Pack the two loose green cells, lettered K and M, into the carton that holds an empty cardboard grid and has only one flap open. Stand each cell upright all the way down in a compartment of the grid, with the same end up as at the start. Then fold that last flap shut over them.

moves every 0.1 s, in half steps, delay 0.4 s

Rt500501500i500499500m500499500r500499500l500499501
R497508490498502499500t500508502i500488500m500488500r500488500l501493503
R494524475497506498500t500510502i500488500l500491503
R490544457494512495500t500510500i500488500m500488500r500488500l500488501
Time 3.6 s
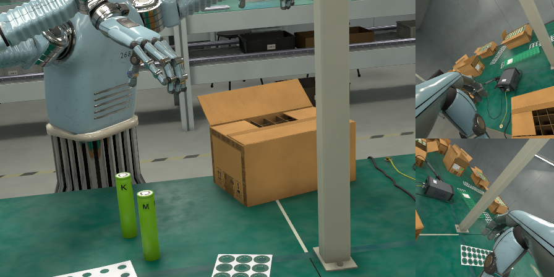C518 R467577594500600500579500438108t516523626i525655627m507655627r489656622l472656603e366556601 L531551688500600500421500562108t516477626i525345627m506345627r489344622l472344603e521541776

R488560440492516491500t500512499i500488500m500488500r500488500l500489499
R485568431492520491500t500510500i500488500m500488500r500488500l500489499
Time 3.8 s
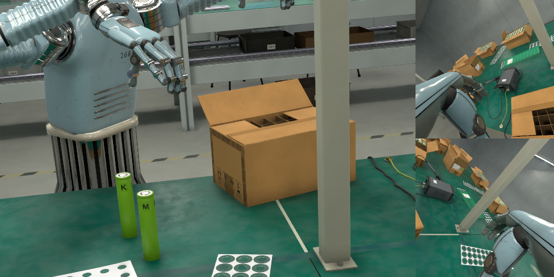C518 R467577594500600500579500438108t516524626i525654627m507654627r489655623l472655604e366556601 L531551688500600500421500562108t516477626i525345627m506345627r489344622l472344603e521541776

R484572427489520491500t500506500i500488500m500488500r500488500l500489500
R484574427489520491500t500504498i500488500m500488500r500488500l500488500
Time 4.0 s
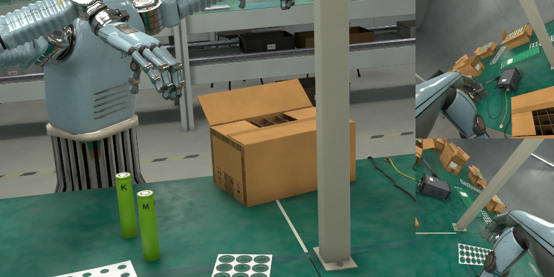C518 R466581590501600498577498436096t516531628i525644627m507644627r489644622l473647607e365556602 L532551688500600500421500562108t516477626i525345627m506345627r489344622l472344603e521541776

R485572428489520491500t500504499i500495500m500495500r500495500l500495500
R486568433489520491500t500509500i500495500m500495500r500495500l500496500
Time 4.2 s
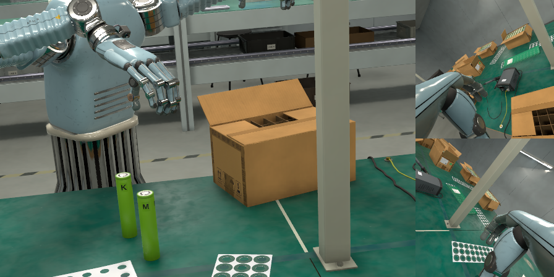C518 R465588583504600495572494431081t516538628i525635627m506636627r489636622l473638606e361558603 L532551688500600500422500562108t516477626i525345627m506345627r489344622l472344603e521541776

R487560442491518493500t500512500m500496500l500497500
R490548454494514495500t500512500i500497500r500497500
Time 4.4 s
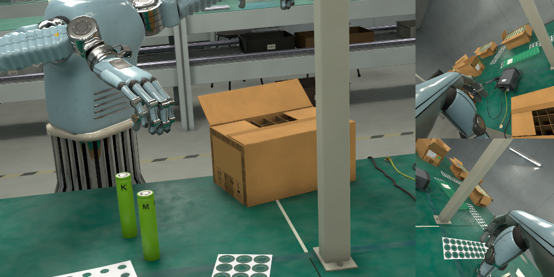C518 R463596574507599491566489426071t516541628i525628627m506628627r489629622l473631606e359561604 L532551688500600500422500562108t516477626i525345627m506345627r489344622l472344603e521541776

R493536467495508496500t500501500i500497500l500499500
R496522479497504498500t500505501i500494500m500497500
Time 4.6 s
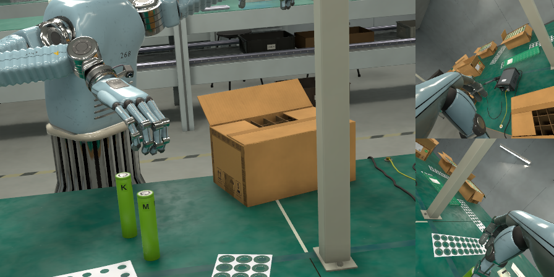C518 R462602568509599488562485423064t516543628i525624627m506624627r489624622l473626606e358567604 L531551688500600500422500562108t516477626i525345627m506345627r489344622l472344603e521541776

Rt500502500i500499500m500499500
R500502500498502499500t500507500i500498500m500498500
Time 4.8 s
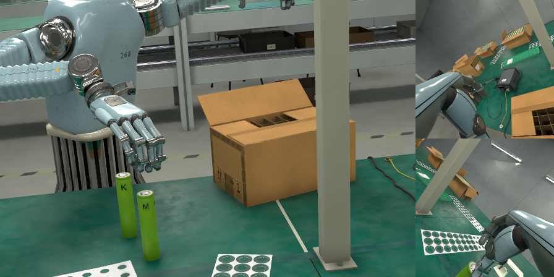C518 R461610560511598483555480419053t516552628i525621627m506621627r489622622l473624606e358573605 L532551688500600500422500562108t516477626i525345627m506345627r489344622l472344603e521541776

Rt500501499i500503500m500502500
hold
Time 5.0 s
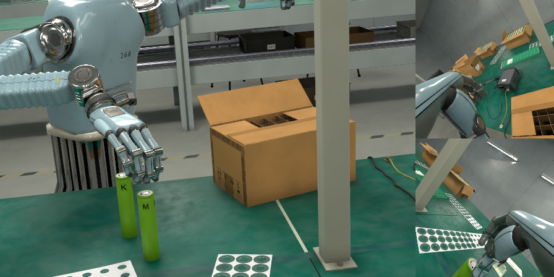C518 R460613556511598482552478418050t516554628i525619627m506620627r489621622l473624606e358576605 L532551688500600500422500562108t516477626i525345627m506345627r489344622l472344603e521541776

Ri500499500m500499500r500499500l500499500
R500506500i500498500m500499500r500497500l500497500
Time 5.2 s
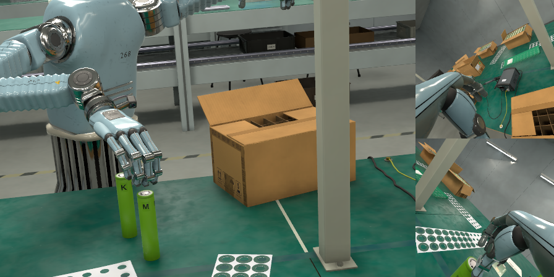C518 R460614556512597481552478417045t516557628i525618627m506619627r489621622l473624606e358577605 L532551688500600500421500562108t516477626i525345627m506345627r489344622l472344603e521541776

R500518500t500504500i500496500m500498500
R501528498t500503500i500499500
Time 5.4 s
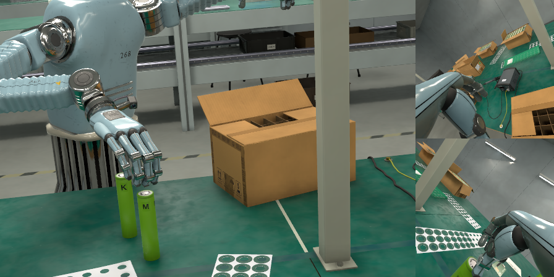C518 R460614556512597481551477417043t516559628i525618627m506619627r489621622l473624606e359578605 L532551688500600500421500562108t516477626i525345627m506345627r489344622l472344603e521541776

R500530497t500506500i500497500m500498500r500495500l500494500
R500528497t500509499i500495500m500489500r500489500l500490500
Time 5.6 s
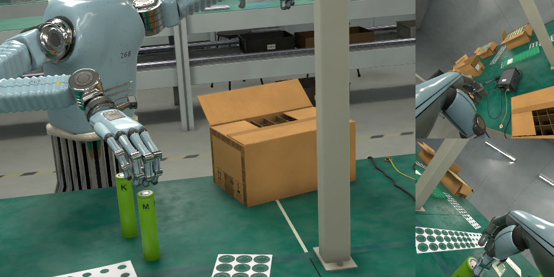C518 R460614556512597481551477417045t516557627i525618627m506619627r489621622l473623606e359578605 L532551688500600500421500562108t516477626i525345627m506345627r489344622l472344603e521541776

R501522498t500509500r500495500l500495500
R502516501i500495500m500495500r500495500l500496500
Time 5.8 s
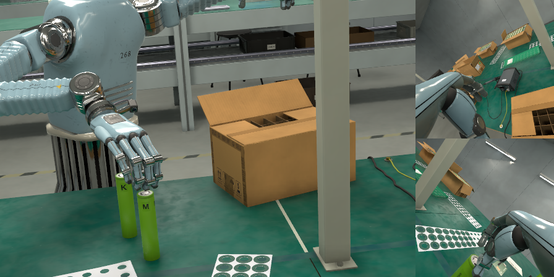C518 R460616556512597481551477417043t516558627i525617627m506619627r489619622l473621606e359579605 L532551688500600500421500562108t516477626i525345627m506345627r489344622l472344603e521541776

Rt500503500i500499500m500499500r500496500l500496500
Rt500507498i500497499m500498499 L500500500
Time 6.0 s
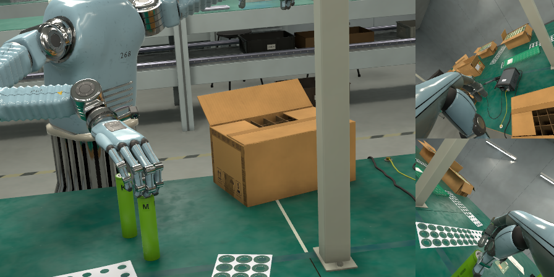C518 R460620555512597481551477417037t516563627i525615627m506617627r489616622l473617606e359582606 L532551688500600500421500562108t516477626i525345627m506345627r489344622l472344603e521541776

Rt501511498i499495499m500496499
Rt501513498i499493499m500495499
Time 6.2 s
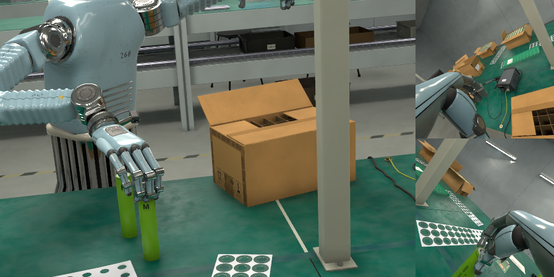C518 R460622555512597480551477417028t516567627i525612627m506611628r489611622l472613606e359583606 L531551688500600500421500562108t516477626i525345627m506345627r489344622l472344603e521541776

Rt501511498m500494499
hold
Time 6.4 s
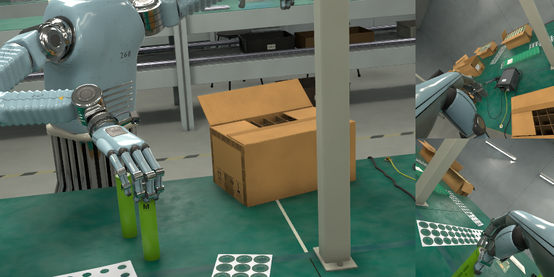C518 R460622555512597480551477417028t516567628i525612628m506612628r489608623l472610606e359584606 L531551688500600500422500562108t516477626i525345627m506345627r489344622l472344603e521541776

hold
hold
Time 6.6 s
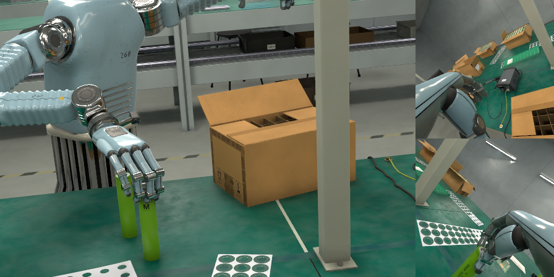C518 R460622555512597480551477417027t516569627i525612627m506612628r489607623l472609606e359584606 L531551688500600500422500562108t516477626i525345627m506345627r489344622l472344603e521541776

R500482500e499478494
R502458504e499464492
R513434515500494500500e502462491
R523428533502488501500e505460491
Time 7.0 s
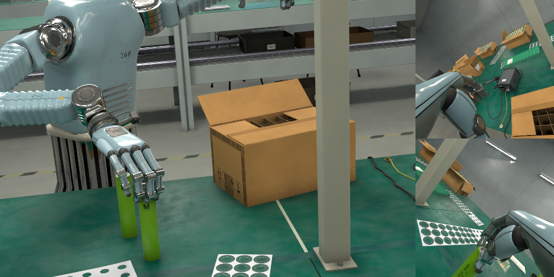C518 R460622555512597481551477417026t516570627i525612627m506612628r489607623l472609606e359584606 L531551688500600500421500562108t516477626i525345627m506345627r489344622l472344603e521541776

R533436546503478502500
R543448556504468501500
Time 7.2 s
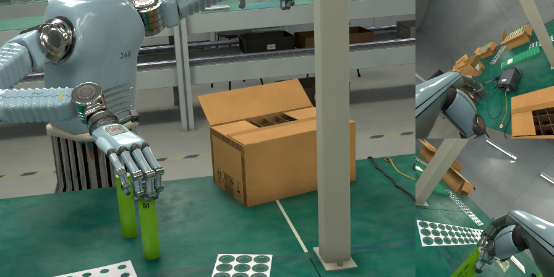C518 R460620555512597481551478417026t516570627i525612627m506613628r489607623l472609606e359582606 L532551688500600500421500562108t516477626i525345627m506345627r489344622l472344603e521541776

R549452564504464501500
R553452569506464502500
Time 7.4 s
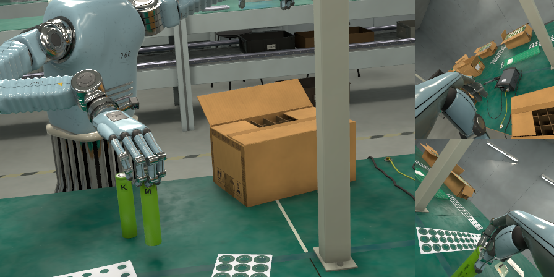C518 R462613558512598482554478419026t516570627i525612627m506613628r489607623l472609606e360578605 L531551688500600500421500562108t516477626i525345627m506345627r489344622l472344603e521541776

R556450571506464502500
R556450571504464501500
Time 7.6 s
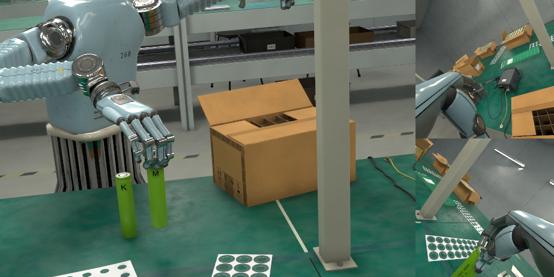C518 R466607564513598484562480424026t516570627i525612627m506613628r489607623l472609606e360574604 L532551688500600500421500562108t516477626i525345627m506345627r489344622l472344603e521541776

R555450570504464501500
R556450571506464502500
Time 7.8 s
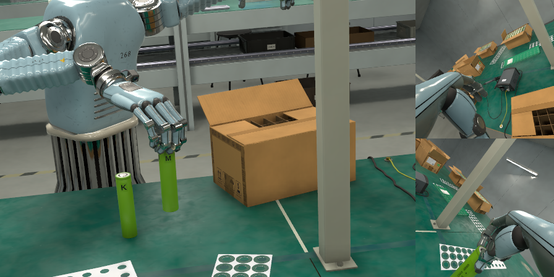C518 R472602571514598488572482433026t516570627i525612627m506613628r489607623l472609606e361571603 L531551688500600500421500562108t516477626i525345627m506345627r489344622l472344603e521541776

R555454570506464502500
R553458569506464502500
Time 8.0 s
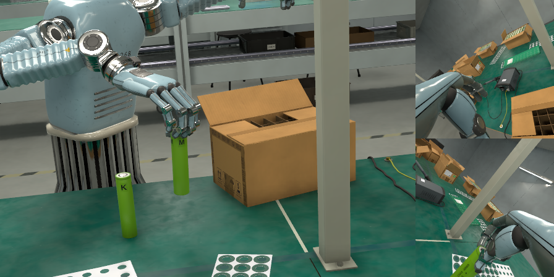C518 R479597579514599492581484443026t516570627i525612627m506613628r489607623l472609606e365569602 L532551688500600500421500562108t516477626i525345627m506345627r489344622l472344603e521541776

R551466568506464502500
R553470566506464499500
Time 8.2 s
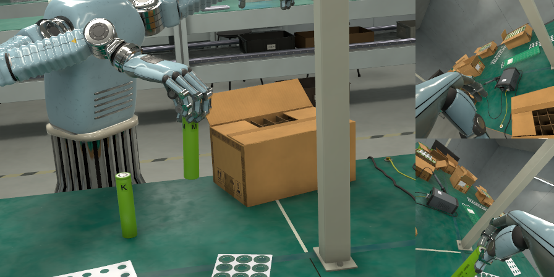C518 R485591587514599495588485455026t516570627i525612627m506613628r489607623l472609606e369568600 L531551688500600500421500562108t516477626i525345627m506345627r489344622l472344603e521541776

R556474571504468501500
R561476578504470501500
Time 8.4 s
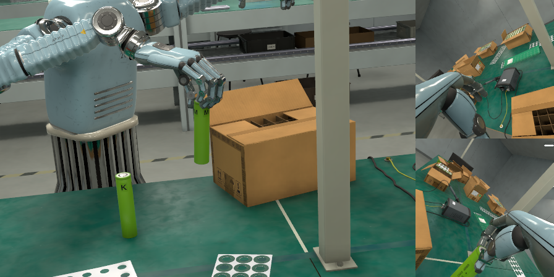C518 R491587595513599499594488467026t516570627i525612627m506613628r489607623l472609606e376568598 L532551688500600500421500562108t516477626i525345627m506345627r489344622l472344603e521541776

R565482583504470501500
R565488586504470501500
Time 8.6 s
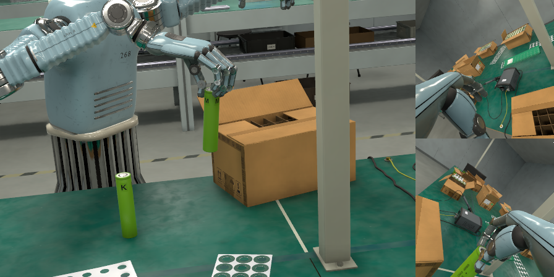C518 R496583603512599503597489480026t516570627i525612627m506613628r489607623l472609606e383568597 L532551688500600500421500562108t516477626i525345627m506345627r489344622l472344603e521541776

R563494585504470501500
R563498582504470501500
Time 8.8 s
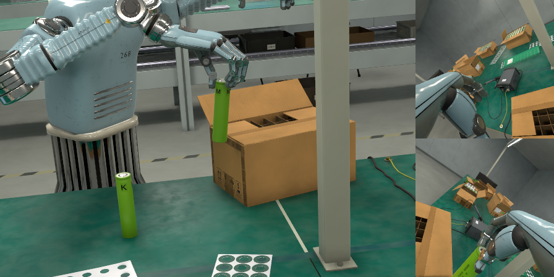C518 R503581611510599506599490492026t516570627i525612627m506613628r489607623l472609606e391569597 L531551688500600500421500562108t516477626i525345627m506345627r489344622l472344603e521541776

R560500577504470501500
R551502568506472499500
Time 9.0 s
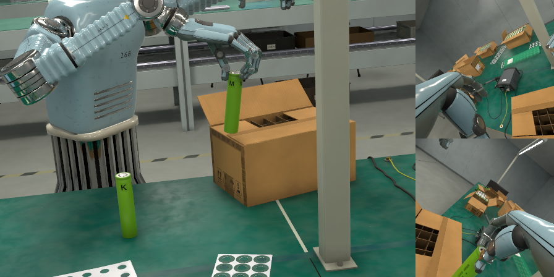C518 R510579621509599509600491504026t516570627i525612627m506613628r489607623l472609606e401570597 L532551688500600500421500562108t516477626i525345627m506345627r489344622l472344603e521541776

R536502545504480498500
R520502526503488500500
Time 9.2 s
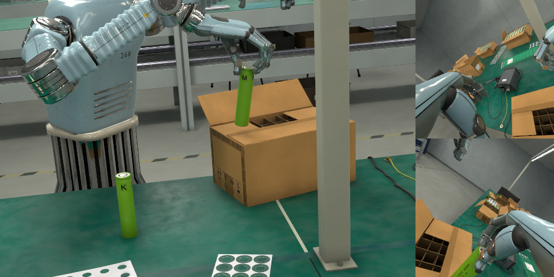C518 R517579630506599511598492516026t516570627i525612627m506613628r489607623l472609606e411571599 L532551688500600500421500562108t516477626i525345627m506345627r489344622l472344603e521541776

R514506518e515498507 L497498500
R514508518
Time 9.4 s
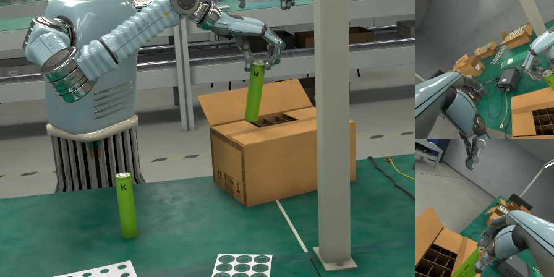C518 R524579639504599513596493527026t516570627i525612627m506613628r489607623l472609606e421571602 L532551688500600500421500562108t516477626i525345627m506345627r489344622l472344603e521541776

R512508517
R512510517
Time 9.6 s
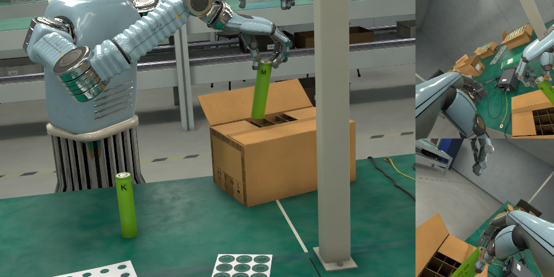C518 R528580643503599515594492534026t516570627i525612627m506613628r489607623l472609606e427572605 L532551688500600500421500562108t516477626i525345627m506345627r489344622l472344603e521541776

R509512517
R509512515
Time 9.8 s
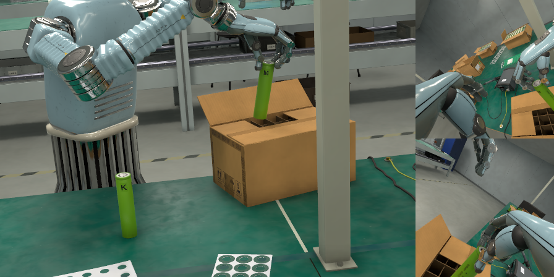C518 R529581645502599516593492535026t516570627i525612627m506613628r489607623l472609606e429572606 L532551688500600500422500562108t516477626i525345627m506345627r489344622l472344603e521541776

R505506509
hold
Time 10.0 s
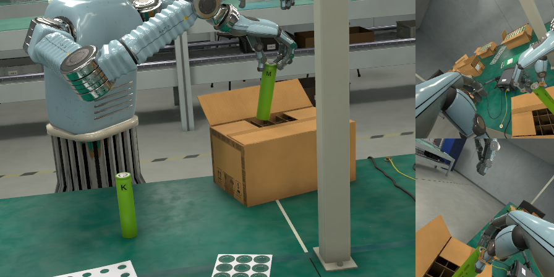C518 R531582647503599515593492535026t516570627i525612627m506613628r489607623l472609606e430572606 L532551688500600500422500562108t516477626i525345627m506345627r489344622l472344603e521541776

R498498499
hold
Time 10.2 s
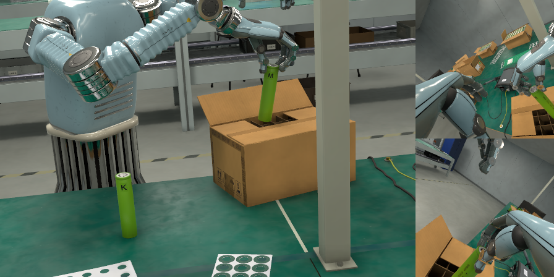C518 R532584649503599516593492535026t516570627i525612627m506613628r489607623l472609606e431573607 L532551688500600500421500562108t516477626i525345627m506345627r489344622l472344603e521541776

hold
hold
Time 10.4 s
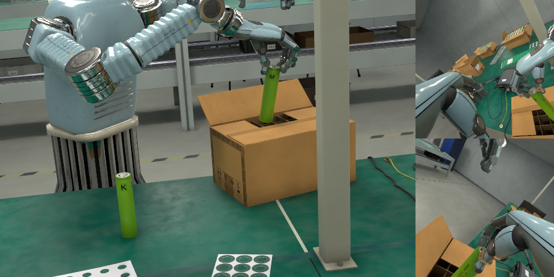C518 R532584650503599516593492535026t516570627i525612627m506613628r489607623l472609606e432573608 L532551688500600500421500562108t516477626i525345627m506345627r489344622l472344603e521541776

hold
hold
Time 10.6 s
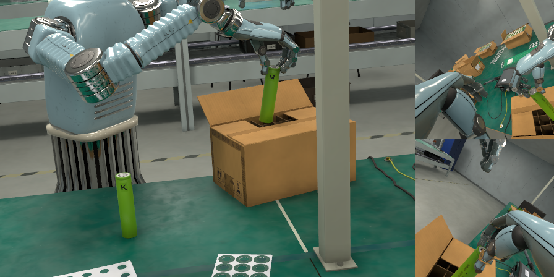C518 R532585650503599516593492535026t516570627i525612627m506613628r489607623l472609606e432573608 L532551688500600500421500562108t516477626i525345627m506345627r489344622l472344603e521541776

R499496502
hold
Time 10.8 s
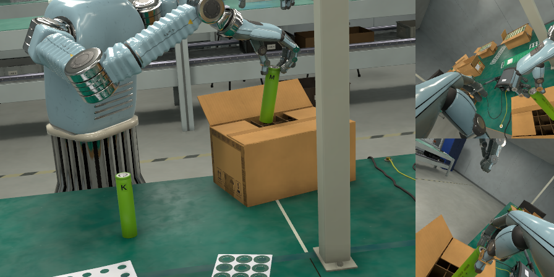C518 R532585650503599516593492535026t516570627i525612627m506613628r489607623l472609606e432573608 L532551688500600500421500562108t516477626i525345627m506345627r489344622l472344603e521541776

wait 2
R497498500t502510498
R496498502502500501500
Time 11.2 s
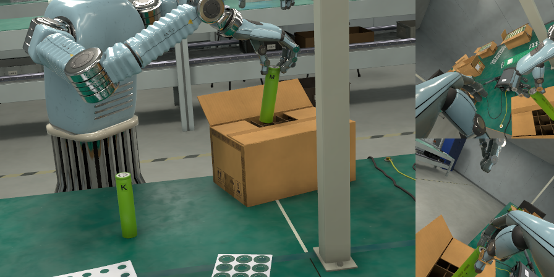C518 R532584650503599516593492535026t516570627i525612627m506613628r489607623l472609606e432573608 L532551688500600500421500562108t516477626i525345627m506345627r489344622l472344603e521541776

R496498502
R498500503502500501500
R498502503
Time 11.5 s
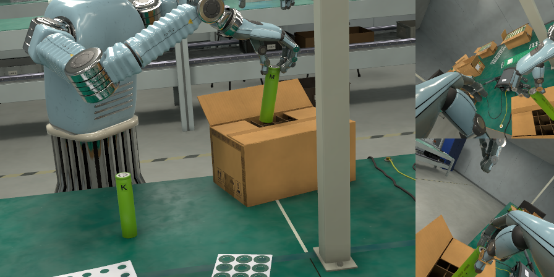C518 R532584650503599516593492535026t516570627i525612627m506613628r489607623l472609606e432573608 L532551688500600500421500562108t516477626i525345627m506345627r489344622l472344603e521541776

R500504503
R503504502
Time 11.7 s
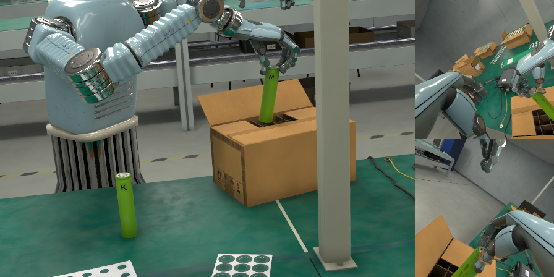C518 R532584650502599516593492535026t516569627i525612627m506612628r489607623l472609606e432573607 L532551688500600500421500562108t516477626i525345627m506345627r489344622l472344603e521541776

R505504504
R506504502
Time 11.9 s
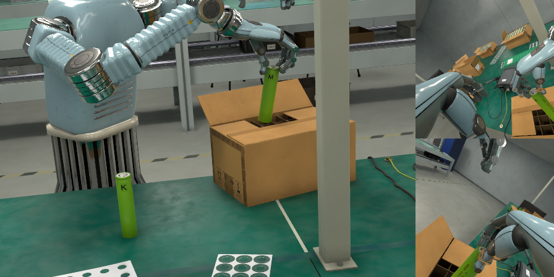C518 R532585650502599516593492535026t517569627i525612627m506612628r489607623l472609606e432574607 L532551688500600500421500562108t516477626i525345627m506345627r489344622l472344603e521541776

R506504502
R504504498
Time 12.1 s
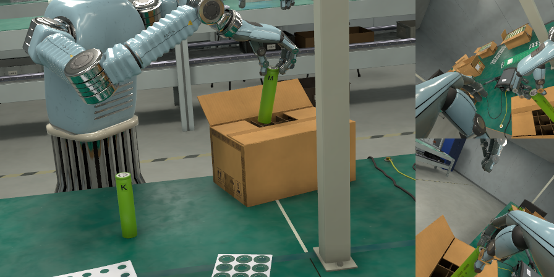C518 R532585650502599517593492535026t517569627i525612627m506612628r489607623l472609606e432574608 L532551688500600500421500562108t516477626i525345627m506345627r489344622l472344603e521541776

R502504494
R499504492501500498500
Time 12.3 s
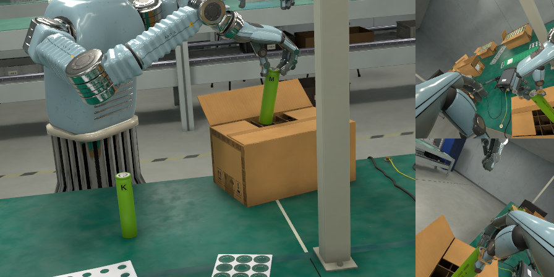C518 R533586651502599517593492535026t517569627i525612627m506612628r489607623l472609606e432574608 L532551688500600500421500562108t516477626i525345627m506345627r489344622l472344603e521541776

R495504491502500494500
R486502495500500490500
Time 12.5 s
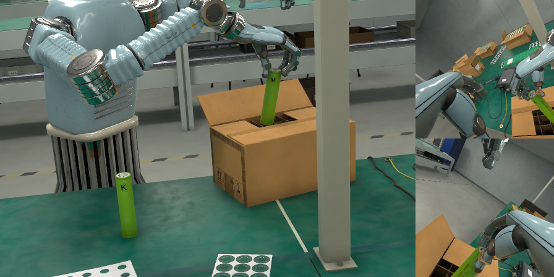C518 R533587651502599517593492535026t517569627i525612627m506612628r489607623l472609606e433575608 L532551688500600500421500562108t516477626i525345627m506345627r489344622l472344603e521541776

R479502501497500488500
R475504509494500485500
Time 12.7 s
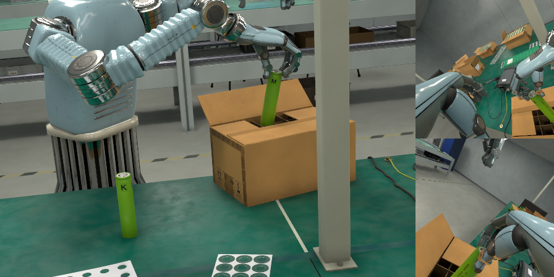C518 R534588650502599517593493535026t517569627i525612627m506612628r489607623l472609606e433575608 L532551688500600500421500562108t516477626i525345627m506345627r489344622l472344603e521541776

R475504513492500484500
R484502511496500489500
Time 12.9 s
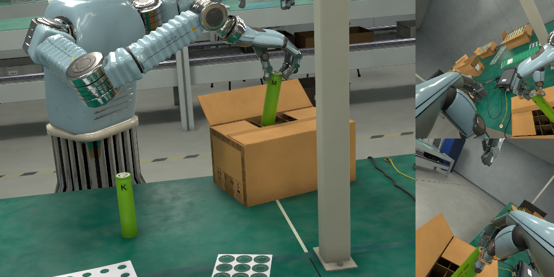C518 R534588649504598517593491535026t517569627i525612627m506612628r489607623l472609606e431576608 L532551688500600500422500562108t516477626i525345627m506345627r489344622l472344603e521541776

hold
hold
